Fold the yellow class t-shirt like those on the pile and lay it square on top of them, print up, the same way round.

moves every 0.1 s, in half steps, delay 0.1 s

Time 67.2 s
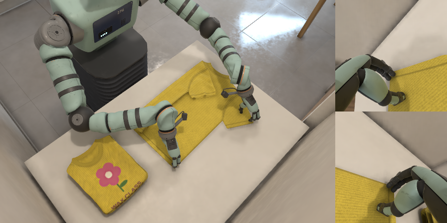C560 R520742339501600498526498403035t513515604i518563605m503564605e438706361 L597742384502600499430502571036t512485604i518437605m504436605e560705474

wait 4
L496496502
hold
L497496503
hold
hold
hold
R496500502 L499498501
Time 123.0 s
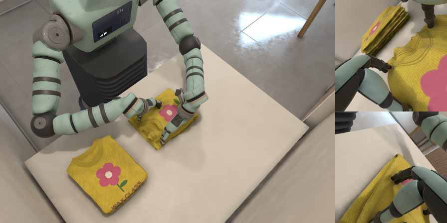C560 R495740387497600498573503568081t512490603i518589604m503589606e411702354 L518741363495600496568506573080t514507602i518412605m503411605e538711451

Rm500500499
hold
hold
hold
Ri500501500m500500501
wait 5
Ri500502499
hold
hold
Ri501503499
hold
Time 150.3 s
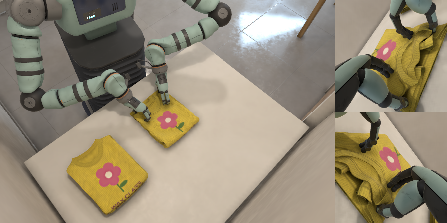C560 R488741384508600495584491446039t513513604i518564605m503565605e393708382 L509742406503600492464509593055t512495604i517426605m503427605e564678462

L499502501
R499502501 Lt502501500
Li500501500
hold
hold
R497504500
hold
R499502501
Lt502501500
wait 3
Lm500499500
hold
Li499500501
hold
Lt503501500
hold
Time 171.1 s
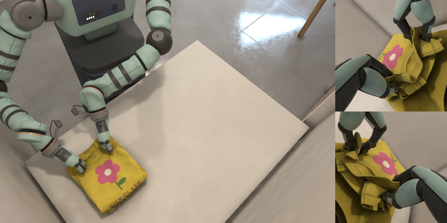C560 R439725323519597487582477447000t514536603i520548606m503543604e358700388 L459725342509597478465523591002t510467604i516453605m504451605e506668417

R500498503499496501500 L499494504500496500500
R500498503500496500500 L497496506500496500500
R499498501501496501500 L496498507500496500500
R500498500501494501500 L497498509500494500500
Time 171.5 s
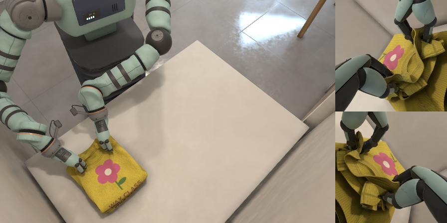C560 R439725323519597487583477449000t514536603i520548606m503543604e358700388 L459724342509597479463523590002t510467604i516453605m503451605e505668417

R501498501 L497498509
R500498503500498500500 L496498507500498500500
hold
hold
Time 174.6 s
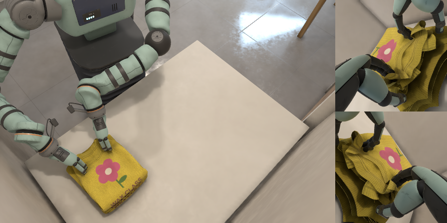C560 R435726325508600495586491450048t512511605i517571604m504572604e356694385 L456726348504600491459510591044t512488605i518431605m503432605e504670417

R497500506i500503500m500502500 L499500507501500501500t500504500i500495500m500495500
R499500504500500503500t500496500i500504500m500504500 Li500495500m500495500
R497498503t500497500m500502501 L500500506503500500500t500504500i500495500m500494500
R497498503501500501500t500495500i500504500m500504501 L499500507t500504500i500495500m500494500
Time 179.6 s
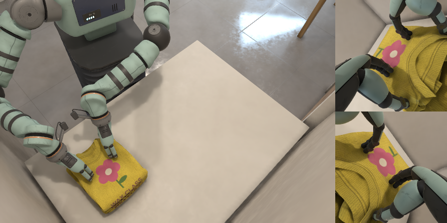C560 R441723320501600500582499443061t513502605i518576605m503576605e364691376 L461723341500600500458500591060t513497604i518424605m503425606e503661415

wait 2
R501496501
L501498501
hold
R500498503 L502498504
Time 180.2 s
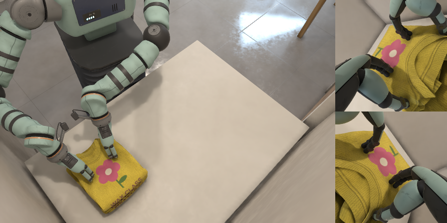C560 R441724320501600500582499443061t513502605i518576605m503576605e364691376 L461724341500600500458500591060t513497604i518424605m503425606e503662415

hold
hold
R500498503 L500498503
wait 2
R501498501 L502498504
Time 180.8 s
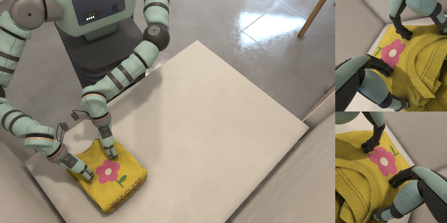C560 R441724320501600500582499443061t513502605i518576605m503576605e364691376 L461724341500600500458500591060t513497604i518424605m503425606e503662415

hold
R502498504 L500498503
L500498503
R500498503
Ri500501500
R500498503 L502498504
Rm500501501
hold
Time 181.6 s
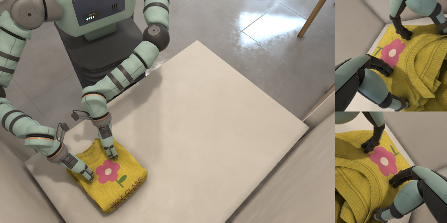C560 R441725320501600500582499443061t513502605i518577606m503576605e364691377 L461725341500600500458500591060t513497604i518424605m503425606e503662415

R501498501 Lm500499500
hold
Rt500504500i500497500m500498499 Li500501500
R500500503t500503500i500498500m500499499 L500500503
R500502503t500501500i500499500m500500499 L500502503
R500502503t500497500i500502500m500502500 L500502503
R500502503i500502500 L500502503
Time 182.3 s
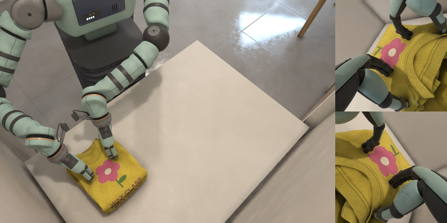C560 R441725320501600500582499443059t513504605i518575605m503576605e364692377 L461725341500600500458500591060t513497604i518424605m503424605e503663415

R500502503t500497500i500502500m500502501
R501502501
Ri500502500m500502501
Rt500499499 L501502501
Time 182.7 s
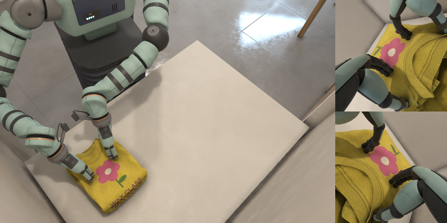C560 R441726320501600499582499443063t512501605i517577605m503577605e364692377 L461725341500600500457500591060t513497604i518424605m503424605e502663415

hold
L502500504t500500501m500500499
Ri501501500m500503500
hold
Rt500501500i501501499 Lm500500501
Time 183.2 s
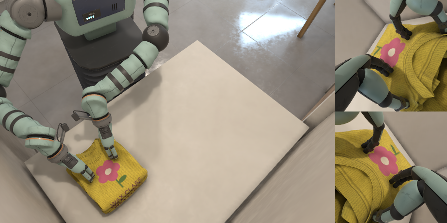C560 R441726320501600499582499443064t512500604i518577606m503577605e364692377 L461726341500600500458500591060t513497605i518424605m503424604e502663415

Li500502500m500501501
Lt500495500i500505500m500503501
Lt500489500i500509500m500505500
R500496503 L500494503t500489500
R500484503t500501501 L500482503t500493500i500506500m500504500
R501474501t500500501i500501501 L500474503t500498499i500502500
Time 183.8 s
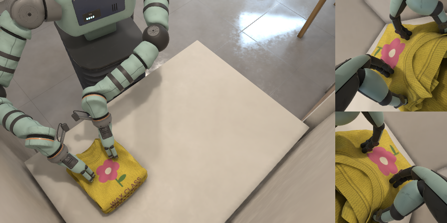C560 R441725320501600499582499443064t512501604i518578605m503578605e364692377 L461725341500600500458500591048t513490605i518430605m503427605e503663415

R503468503i500500501m501502500 L501468501t500503499i500498500m500499500
R500466506500502500500t500499500m500501500 L503466506500502500500t500507499i500495500m500497500e506474497
R500464508499502499500m500499500 L500466511497504500500t500511500i500491500m500493500e513470498
R502464515497502497500t500498500i500501500m499500500 L501464517496506499500t500505500i500496500m500498500
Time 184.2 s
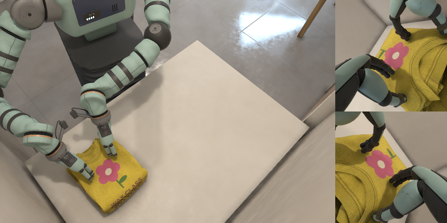C560 R441720320501600500582499442066t512501605i518579605m504580605e363689375 L462720341500600500458500591048t513490604i518430605m503428605e504659415

R505464524497504497500 L505464524494506497500t500507500i500494500m500495500
R505462530497504497500t500498500i500502500m500501500 L507462531494506497500t500504500i500497500m500498500
R505462535497502497500 L505462535496506499500t500506500i500495500m500495500
R504470531497502497500 L504468531496504499500
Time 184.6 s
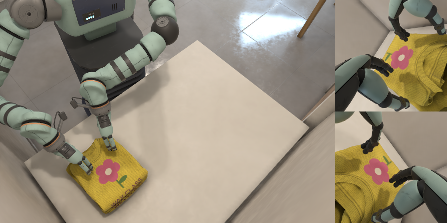C560 R442712324503600497580496440068t512499605i518579606m503580605e361686375 L462712346502600496462505593062t513498605i518423605m503423605e511653415

R502482515 L503482517499502499500
L500494506
hold
R500498503
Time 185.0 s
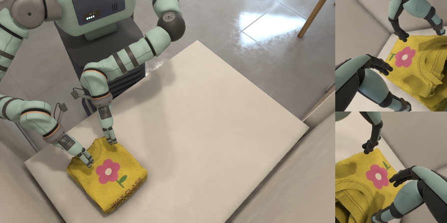C560 R443709328504600496579494440069t512499605i518581606m503580605e359685376 L463708349502600494465507593069t513502604i518420605m503420605e515650415

hold
hold
L499498501
hold
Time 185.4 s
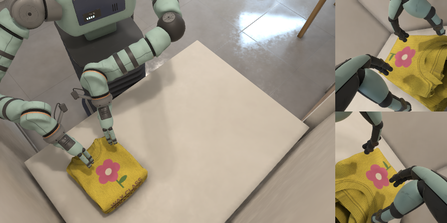C560 R443709328504600496580494440069t512499605i518581606m503580605e359685376 L463708349502600494464506593069t513502604i518420605m503420605e514650415

hold
Re506510500
Re519532506
Re535554516
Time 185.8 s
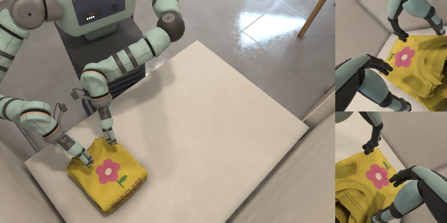C560 R442709328504600496580494440069t512499605i518581606m503580605e359685376 L462709349502600494464506593069t513502604i518420605m503420605e514650415

R503496503e545564520
R503496503500500500500e552564521
Re553556522
R500498503
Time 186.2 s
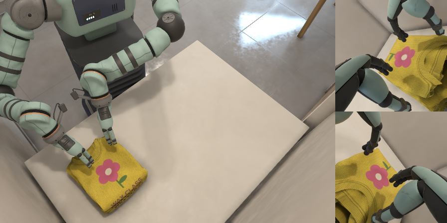C560 R443709328505600497580494440069t512499605i518581606m503580605e367698380 L463708349502600494464506593069t513502604i518420605m503420605e514650415

Re514512505
hold
hold
hold
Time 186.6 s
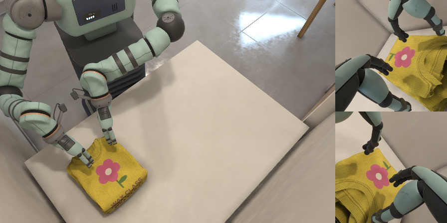C560 R443709328504600496580494440069t512499605i518581606m503580605e372702382 L462708349502600494464506593069t513502604i518420605m503420605e514650415

R513488518500504500500t500498500i499502500m500502500 L516490526t500501500i500498500m500498500
R524482533499508501500t500496500i499503500m500504500 L531482548500498500500t500503500i500497500m500497500
R530480539499508501500 L539480558500496500500i500497500
R530482539500506500500t500497500i500502500m500503500 L539480558501496501500i500498500m500498500
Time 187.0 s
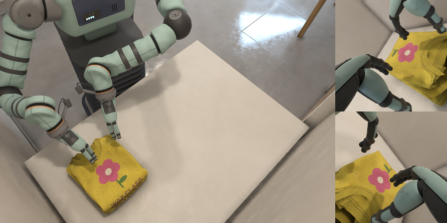C560 R446707332504600496577494437075t512496605i517583605m503583605e373702381 L467706355502600494464507593074t513504604i518417605m503418605e520648417

R528484537501506499500i500502500m500502500 L539480558501496501500t500502500i500498500m500498500
R528484537500508500500t500498500i500503500m500503500 L539482558t500502500i500498500m500497500
R528484537500508500500e524502492 L540484557501496499500t500502500i500498500m500497500e545472523
R527484539500506500500t501497499i500502499m500503500e525504493 L542484558t500502500i500498500m500497500
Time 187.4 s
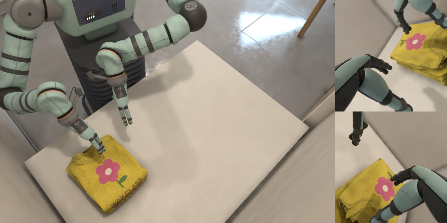C560 R452704340504600495574494433081t512493604i517586605m503586605e375702379 L475703367502600494461506592079t512507604i518414605m503415605e531644421

R527486539500506500500 L544484558503496500500t500502499i500498499m500497500
R530486539501508499500t500497499i500504499m500502500 L546486559503496500500t500502499i500498499
R530486539503508500500m500502500 L547488558t500502499i500497499m500497500
R530488539501506501500 L547488558503496500500m500498500
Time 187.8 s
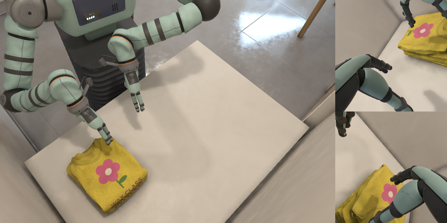C560 R458701348504600496570494428081t513490603i517586605m503588606e381702378 L485700379502600494459506591080t512509603i518415606m503412605e541638427

R530490539500506500500 L550488558
R527488539501508501500 L550490558503496500500
R527488539501508501500e539496490 L550490558503494500500
R530490539501506501500e542496493 L552490559503496500500
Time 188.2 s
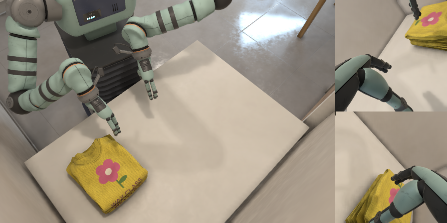C560 R465700356503600496565496424081t512490603i517588605m503589606e387700375 L496699391502600495456505590080t512510603i518412605m503410605e552635436

R531490540501506501500e541492492 L553490560504496501500
R528490540501508501500e541488489 L554490559
R528490540503508500500e539484487 L549494554503496500500
R528490537503506500500e532474480 L529496533
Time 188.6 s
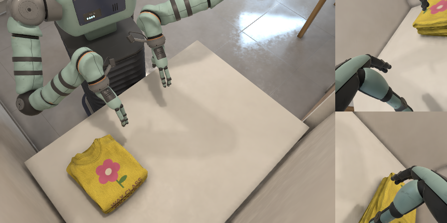C560 R471698364501600497561497421081t512490603i517588605m503589606e396699373 L508697404501600497454503589080t512510603i518412604m503410605e562632450

R515494522501504501500 L509496511
R502498507
hold
hold
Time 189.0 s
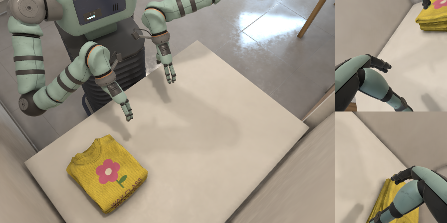C560 R474698368501600498559498419081t512490603i517588605m503589606e400695370 L510697406501600498453502588080t512510603i518412604m503410605e565632455

hold
hold
hold
R499496501
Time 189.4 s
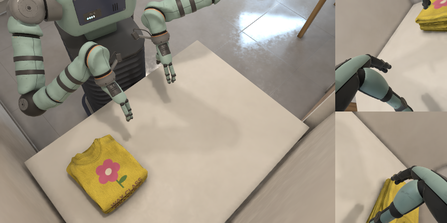C560 R474698368501600498559498419081t512490603i517588605m503589606e400695370 L510697406501600498453502588080t512510603i518412604m503410605e565632455

hold
hold
hold
hold
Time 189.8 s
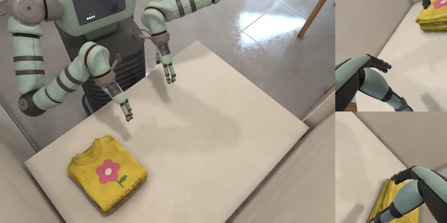C560 R474698368501600498559498419081t512490603i517588605m503589606e400695370 L510697406501600498453502588080t512510603i518412604m503410605e565632455

hold
hold
hold
hold
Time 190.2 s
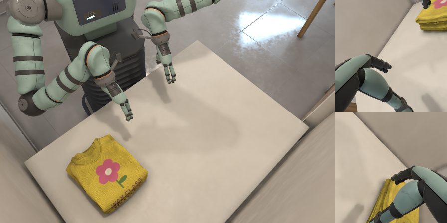C560 R474698368501600498559498419081t512490603i517588605m503589606e400695370 L510697406501600498453502588080t512510603i518412604m503410605e565632455

done
